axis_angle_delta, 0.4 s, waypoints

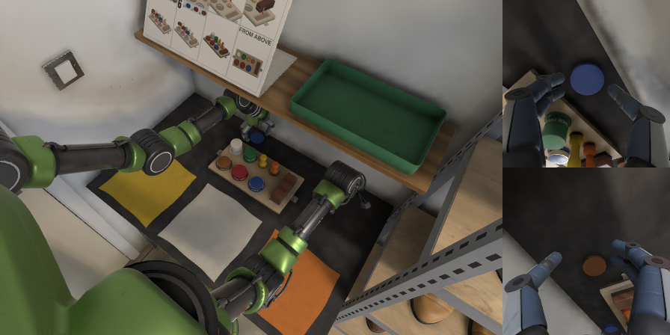R 668 -299 71, 0 0 -100, -93 36 0, 73, tips 0 -46 145, 12 45 146, -12 44 146. L 750 105 35, 2 0 -100, 76 -65 1, 64, tips 0 41 145, 12 -40 147, -12 -39 146. Base. Camera 131 -308 991, 43 30 -85, 59 -80 1

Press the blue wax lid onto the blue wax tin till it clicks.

right position: 0.0 0.0 0.0; gripper: 7.4; thumb: 0.0 0.0 0.0; index: 0.0 0.0 0.0; middle: 0.0 0.0 0.0
left position: 0.2 0.1 -1.5; thumb: 0.0 0.0 0.1; index: 0.0 0.0 0.0; middle: 0.0 0.0 0.0
base: 0.0 0.0 0.0
